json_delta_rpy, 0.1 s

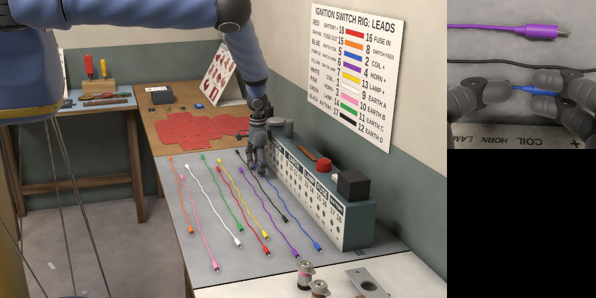R 815 -51 5, 0 -1 -100, 5 100 -1, 18, tips 0 -21 158, 15 19 160, -15 19 160. Base. Camera 274 -1563 737, 24 90 -37, 96 -27 -2

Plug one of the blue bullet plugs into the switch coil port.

{"arm": {"position": {"x": -7.4, "y": -10.9, "z": -0.2}}}
